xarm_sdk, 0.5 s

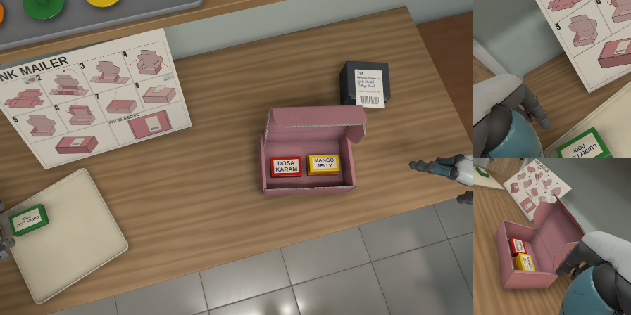R 656 -278 197, 15 12 -98, 75 63 20, 79, tips 21 -10 153, 21 126 154, 8 55 93. L 872 713 104, 1 0 -100, -99 -13 -1, 48, tips 21 -11 153, 21 -105 155, 9 -55 93. Camera 619 225 1007, 26 -10 -96, -29 -96 2
right.set_servo_cartesian([656.2, -277.9, 196.6, 168.7, 0.2, 130.0])
right.set_gripper_position(567)
right.move_thumb(21.0, -9.6, 152.8)
right.move_index(21.2, 125.7, 153.7)
right.move_middle(8.2, 54.6, 92.6)
left.set_servo_cartesian([871.6, 712.7, 103.9, -179.6, 0.1, -82.4])
left.set_gripper_position(342)
left.move_thumb(21.0, -11.3, 153.4)
left.move_index(21.1, -104.7, 154.8)
left.move_middle(8.9, -54.5, 92.8)

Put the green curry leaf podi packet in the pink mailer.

right.set_servo_cartesian([656.4, -277.8, 196.6, 168.7, 0.1, 130.0])
right.set_gripper_position(568)
right.move_thumb(21.1, -9.8, 152.7)
right.move_index(21.2, 126.0, 153.6)
right.move_middle(8.1, 54.6, 92.5)
left.set_servo_cartesian([884.2, 695.6, 36.7, -179.6, 0.1, -83.4])
left.set_gripper_position(288)
left.move_thumb(21.0, -17.3, 153.4)
left.move_index(21.1, -100.7, 154.8)
left.move_middle(8.9, -54.5, 92.9)
